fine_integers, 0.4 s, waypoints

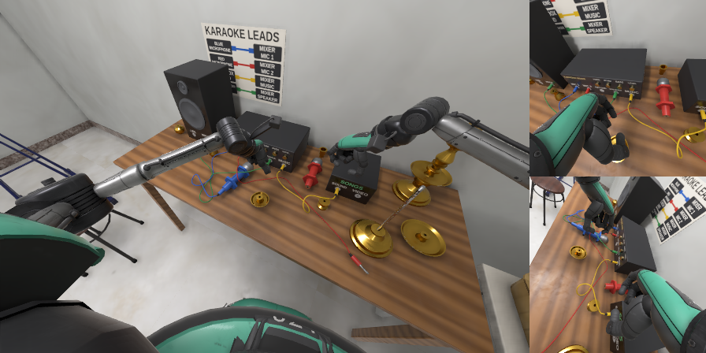R 499 -110 224, -7 -7 -100, 64 76 -10, 17, tips 17 24 107, 17 69 108, 7 44 74, -10 40 66, -22 39 59. L 513 115 175, 1 -43 -90, -93 -34 15, 18, tips 17 -24 107, 17 -70 108, 6 -44 74, -10 -40 66, -21 -39 59. Base. Head 14 45. Camera 102 20 595, 65 17 -74, 24 -97 -1
49888,-11024,22411,-10688,-29086,1368,1707,1715,2434,10654,1692,6930,10783,655,4352,7394,-981,4041,6599,-2168,3930,5941,51288,11539,17515,22814,-15472,3548,1790,1674,-2392,10672,1688,-7006,10775,647,-4358,7375,-955,-4026,6602,-2130,-3892,5936,0,0,0,2445,7856

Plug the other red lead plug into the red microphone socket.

49897,-11022,22400,-10687,-29085,1367,1695,1729,2441,10651,1617,6999,10786,653,4356,7318,-984,4043,6545,-2149,3932,5946,45156,-1189,13794,18349,-20115,3158,1841,1679,-2315,10608,1647,-7020,10794,648,-4360,7386,-958,-4017,6599,-2108,-3896,5945,-4,-6,4,2445,7853
